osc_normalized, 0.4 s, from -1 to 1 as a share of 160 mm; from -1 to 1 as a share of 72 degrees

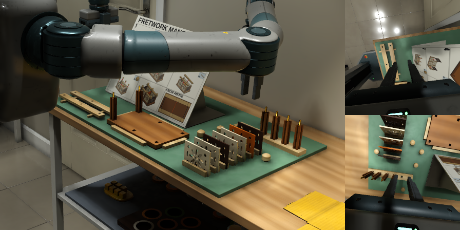R 695 -265 157, -1 1 -100, 0 100 1, 34. L 518 264 166, 0 0 -100, 100 -1 0, 38. Camera -596 -1293 747, 64 67 -38, 74 -67 5

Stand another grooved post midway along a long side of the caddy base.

[0.115, -0.140, -0.073, 0.000, 0.000, 0.000, 0.47, 0.001, -0.002, 0.000, 0.000, 0.000, 0.000, 0.41]
